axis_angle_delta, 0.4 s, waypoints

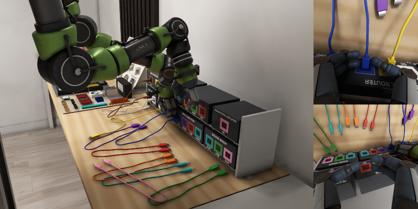R 512 -119 971, 21 24 -95, -5 97 23, 19, tips 0 -18 129, 12 18 131, -12 18 131. L 561 120 828, 7 -5 -100, 0 100 -5, 21, tips 0 19 129, 12 -20 131, -12 -19 131. Base. Camera 58 -876 1305, 39 85 -36, 91 -42 0

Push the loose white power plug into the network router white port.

right position: 0.1 0.0 0.0; rotation: 0.83 -0.56 0.00 0.5; gripper: 1.9; thumb: 0.0 0.0 0.0; index: 0.0 0.0 0.0; middle: 0.0 0.1 0.0
left position: -0.5 0.1 1.6; rotation: 0.12 0.75 -0.65 1.0; gripper: 2.6; thumb: 0.0 0.3 0.2; index: 0.0 0.2 0.0; middle: 0.0 0.2 0.0
base: -0.1 0.0 0.0
